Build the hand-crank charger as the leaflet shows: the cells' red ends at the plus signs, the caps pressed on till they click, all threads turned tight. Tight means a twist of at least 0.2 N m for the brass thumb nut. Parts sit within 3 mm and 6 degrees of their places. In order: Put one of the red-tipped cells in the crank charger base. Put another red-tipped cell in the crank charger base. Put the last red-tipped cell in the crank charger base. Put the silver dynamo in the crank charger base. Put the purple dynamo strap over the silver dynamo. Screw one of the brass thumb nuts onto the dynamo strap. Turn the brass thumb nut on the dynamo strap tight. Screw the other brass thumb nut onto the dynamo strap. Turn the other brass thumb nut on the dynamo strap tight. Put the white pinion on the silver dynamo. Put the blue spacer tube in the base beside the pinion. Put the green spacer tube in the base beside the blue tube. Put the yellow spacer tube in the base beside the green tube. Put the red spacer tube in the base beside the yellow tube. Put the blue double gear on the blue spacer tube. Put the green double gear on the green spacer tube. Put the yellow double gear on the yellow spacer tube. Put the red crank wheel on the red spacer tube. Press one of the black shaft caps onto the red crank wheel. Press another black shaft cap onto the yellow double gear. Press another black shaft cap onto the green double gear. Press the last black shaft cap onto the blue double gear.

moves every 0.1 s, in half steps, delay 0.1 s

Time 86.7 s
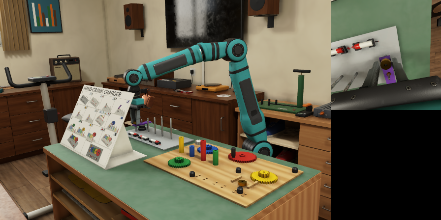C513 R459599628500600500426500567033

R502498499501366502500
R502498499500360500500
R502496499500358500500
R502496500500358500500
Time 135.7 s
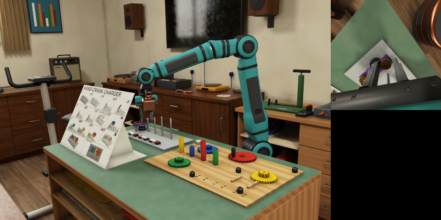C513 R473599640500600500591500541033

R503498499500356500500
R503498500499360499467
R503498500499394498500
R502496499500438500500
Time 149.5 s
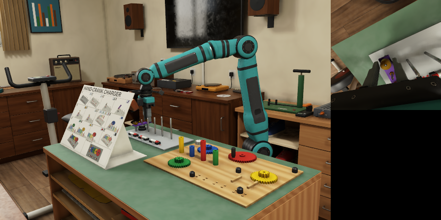C513 R473599640501600500565500424033

R503496500500358500500
R502496499498358501500
R502498499497358499500
R502498500498358498500
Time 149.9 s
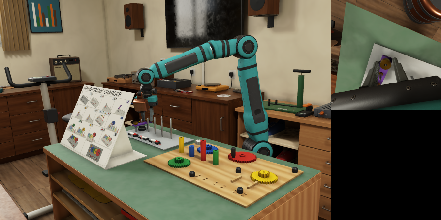C513 R473599640500600500600500494033

R502498500500358500500
R502498500500358500500
R503498499500358500500
R503498500498356499500
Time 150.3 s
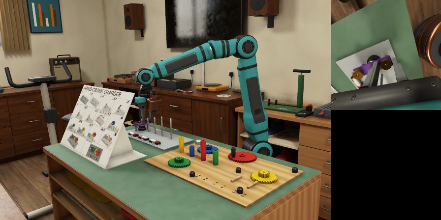C513 R473599640500600500573499568033

R503496500499378499467
R503496501500420500500
R502496499500462500500
hold
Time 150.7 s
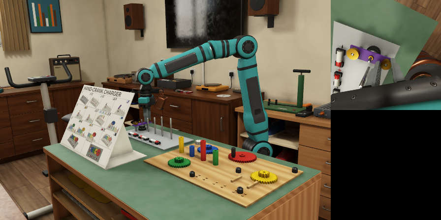C513 R473599640501600500519500598024

R502498500500518500500
R502498500500562500500
R502498500502604502500
R504498499502630501500
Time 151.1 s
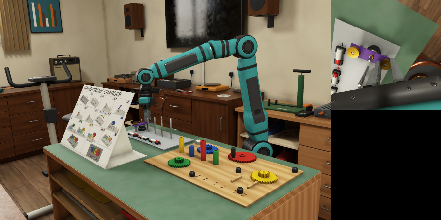C513 R473599640501600500534500594023

R504498498503640501500
R503498498501642502500
R503498500500642500500
R503498499500642500500
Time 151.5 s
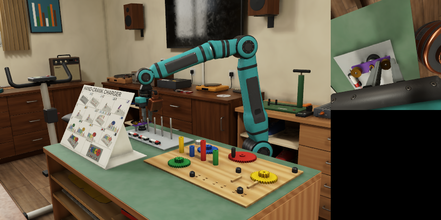C513 R473599640501600500590499543023

R503498499502644501500
R502498498502644500500
R502498498502644500500
R502498499501642502500
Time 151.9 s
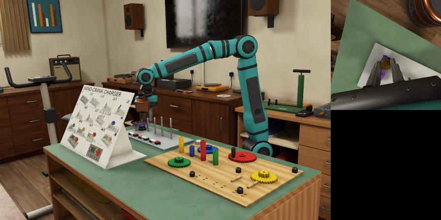C513 R473599640501600500593499464023

R502498499501642502500
R502498499501642502500
R501498498502642501500
R503498499502642501500
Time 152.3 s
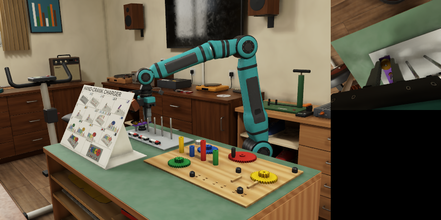C513 R473600640501600500538499408023

R502498499502642501500
R502498498502644500500
R502498500504644500500
R502498499504644499500
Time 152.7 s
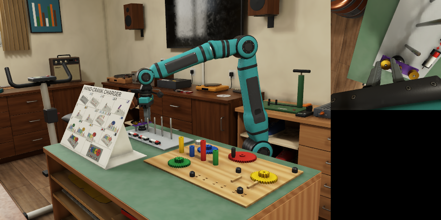C513 R473600640501600499460500409023

R502498499502642499500
R503498500500496500500
hold
hold
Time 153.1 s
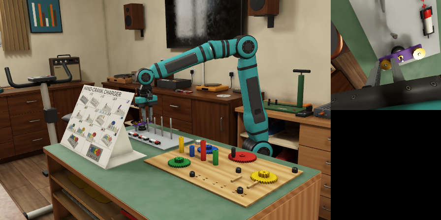C513 R473600640501600500418501443025

hold
hold
R503496500500494500510
hold
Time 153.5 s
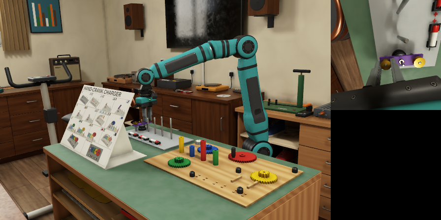C513 R473600640501600500435501424023

hold
hold
R502498499
hold
hold
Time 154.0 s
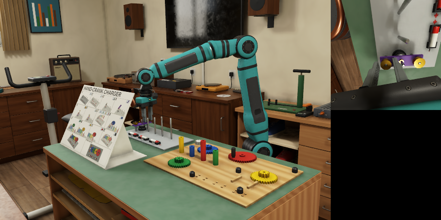C513 R473600640501600500436501423034

hold
R504468499
R509442492498498501503
R535420463498494501500
R565418431500490500500
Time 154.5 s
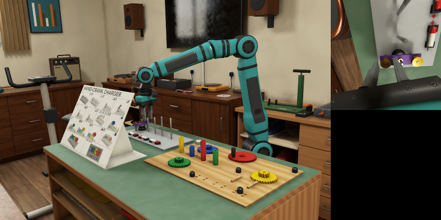C513 R473595640501600500436500423037

R594428397501486502500
R609444380501484502504
R618458371500484500500
R620468366500484500503
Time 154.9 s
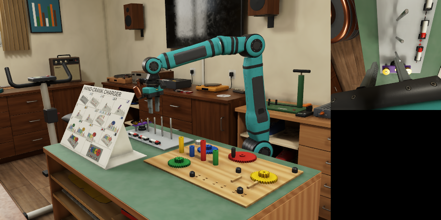C513 R488584624500600501442500418041

R623476365497484499500
R624488364497482499500
R622512367497482499500
R617540371500484500505
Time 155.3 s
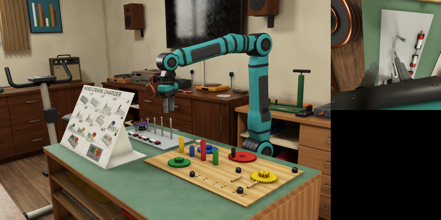C513 R507580602500600500450500413044

R611566375500484500500
R607578381499486498500
R596578392497486499500
R583570408497488499500
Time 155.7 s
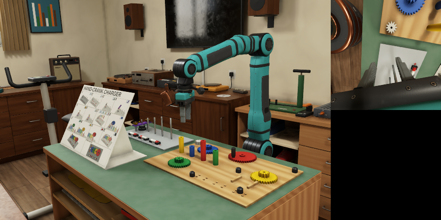C513 R525590581499600501458501409049

R559560436
R538550462
R517534482
hold
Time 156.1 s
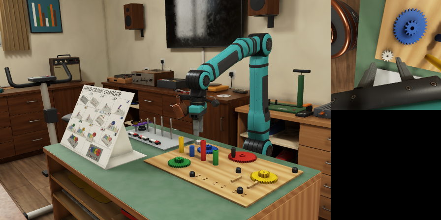C513 R534600571499600500462500407049

hold
hold
hold
hold
hold
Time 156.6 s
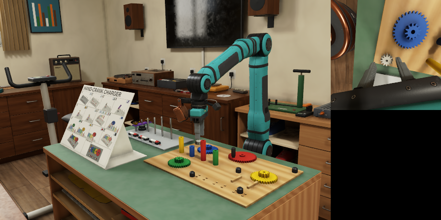C513 R535602570500600500462500407049

R502498504
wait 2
R498514501
R497528499
R497538499
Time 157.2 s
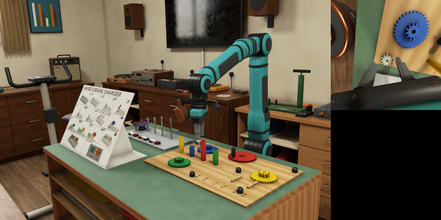C513 R534604570500600500462500407049

R498534501
R501520502
hold
hold
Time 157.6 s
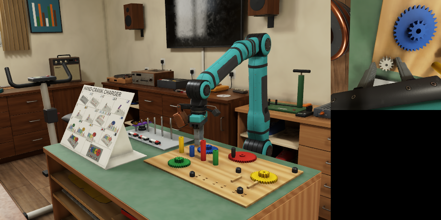C513 R534608570500600500462500407049

R501498502
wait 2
R501498502500500500460
R501498502500500500460
R501498502500500500460
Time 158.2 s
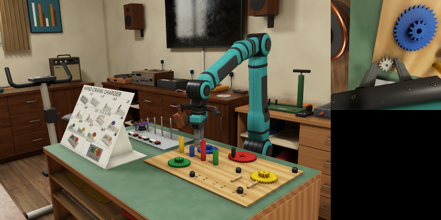C513 R534608570500600500462500407033

R501498502500500500490
R501498502500500500490
R500498500500500500490
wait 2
R503498501
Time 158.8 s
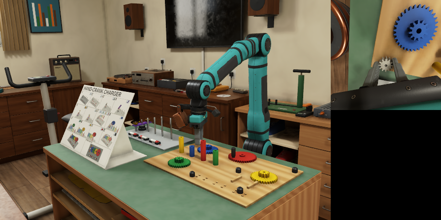C513 R534608570500600500462500407033

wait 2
R487478516500496500500
R470454532500492500500
R444422555500488500500
R425400572500484500500
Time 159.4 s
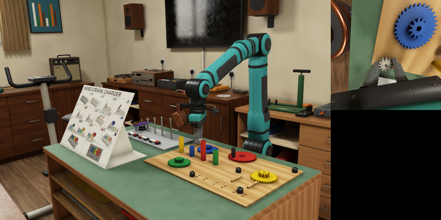C513 R531605573500600500465500406033

R411384584500482500500
R404382592501480502500
R397392599501478502500
R389410608501476502500
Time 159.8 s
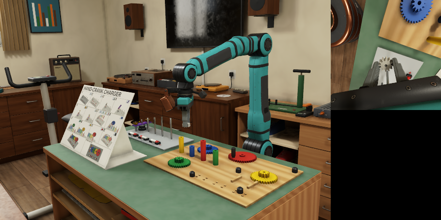C513 R517587586500600499474499403033

R380442614502474501500
R374474620502472502500
R369502624502470502500
R369518624500470500500
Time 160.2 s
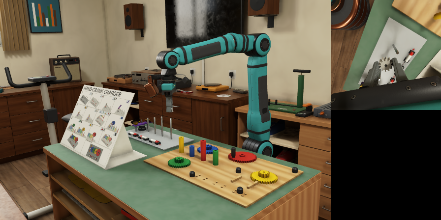C513 R497578604500600500489500401033

R370528624500472500500
R375536620502472502500
R388544608502476502500
R407552589502480502500
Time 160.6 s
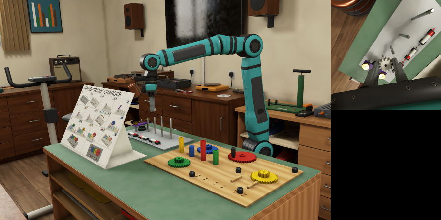C513 R476582624500600499505499400033

R437554562502486502500
R462550535
R486532514
hold
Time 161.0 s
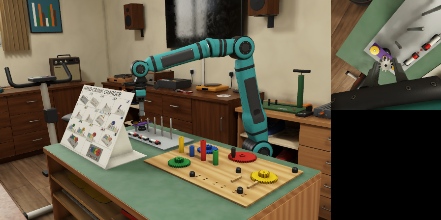C513 R466591634500600500513500401033

hold
R502500500
hold
R502498500
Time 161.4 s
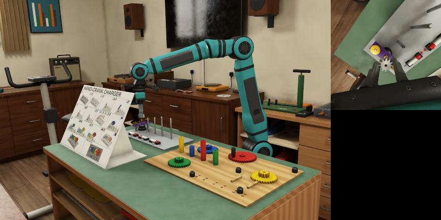C513 R465592634499600500513500401033

R504498501
R504498501498500500500
R504502501
R504506501
